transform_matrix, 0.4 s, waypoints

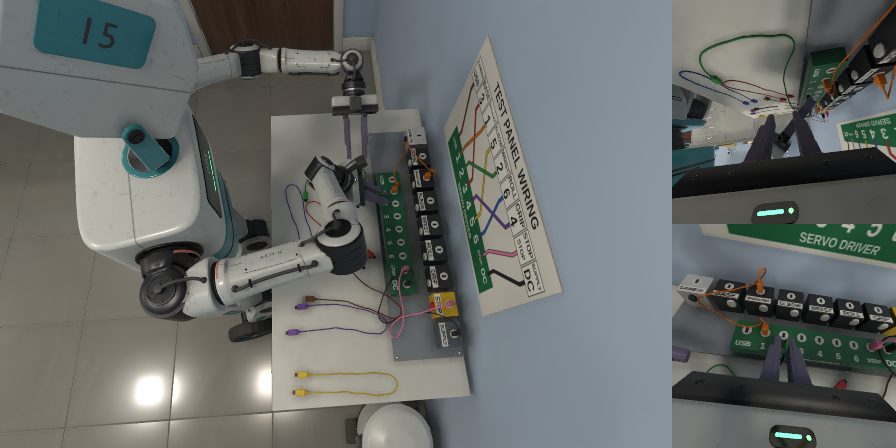R 558 -33 90, 69 -15 -71, -21 -98 0, 11. L 512 99 143, -18 -85 -50, 98 -21 0, 33. Base. Camera 290 -431 1069, 10 34 -93, 96 -28 1
right matrix: 0.692 -0.211 0.690 0.558 -0.148 -0.977 -0.150 -0.033 0.707 0.002 -0.708 0.090; gripper: 0.011
left matrix: 0.111 0.977 -0.183 0.512 0.489 -0.214 -0.846 0.099 -0.865 0.004 -0.501 0.143; gripper: 0.033
base: 0.000 0.000 0.000

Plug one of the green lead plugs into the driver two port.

right matrix: 0.692 -0.211 0.690 0.580 -0.149 -0.977 -0.150 -0.038 0.707 0.001 -0.708 0.088; gripper: 0.000
left matrix: 0.111 0.977 -0.183 0.512 0.490 -0.214 -0.845 0.099 -0.864 0.004 -0.503 0.143
